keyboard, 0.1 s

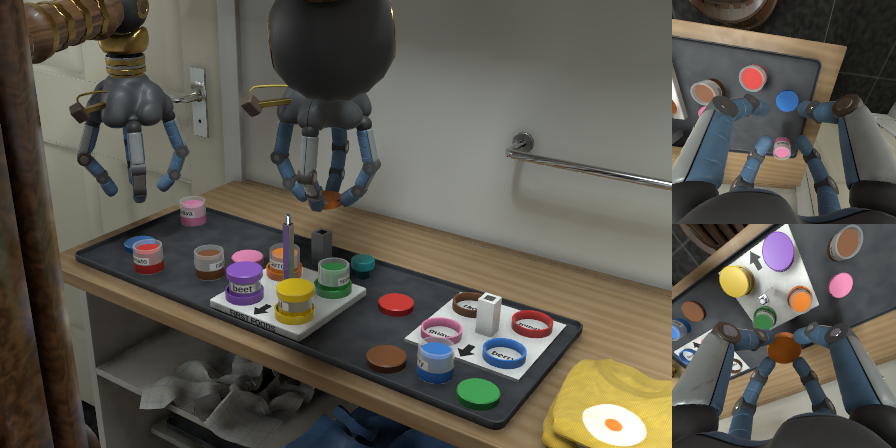R -12 413 1081, 1 100 1, 32 -1 95, 46, tips 0 -32 178, 33 0 178, 0 33 178, -32 0 178. L -321 449 1210, 0 100 0, -95 0 -31, 61, tips 0 40 179, 41 0 179, 0 -40 179, -40 0 178. Base. Camera 571, 0 39 92, 100 -1 0

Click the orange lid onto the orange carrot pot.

R> a17 r7 w3 e3 x15 L> x1
